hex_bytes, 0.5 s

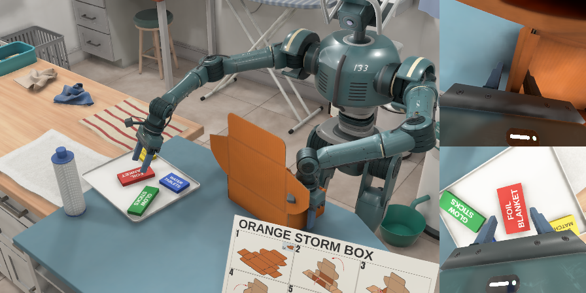R -311 1028 1455, -41 89 -21, -45 0 89, 70. L 209 1062 1181, -1 100 -5, -67 3 74, 40. Base. Camera 1086, -2 55 83, 100 4 0

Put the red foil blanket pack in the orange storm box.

89482088380B8238165C98008008007F67F6803A23800800800
